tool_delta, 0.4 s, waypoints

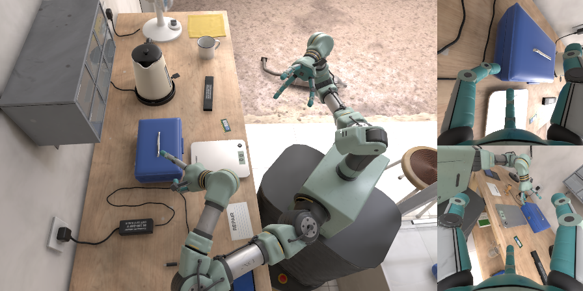R 274 743 686, -54 25 -81, -84 -9 53, 142, tips 0 -82 147, 71 41 147, -71 41 147. L -115 874 424, -62 64 45, -52 -77 38, 97, tips 0 97 139, 25 -14 147, -38 -22 147. Camera 962, 2 85 52, 100 -3 0

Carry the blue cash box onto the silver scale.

R500500500500500500485t500514503i509505495m524487505 L500500500500500500502t500503498i500500500m500500500
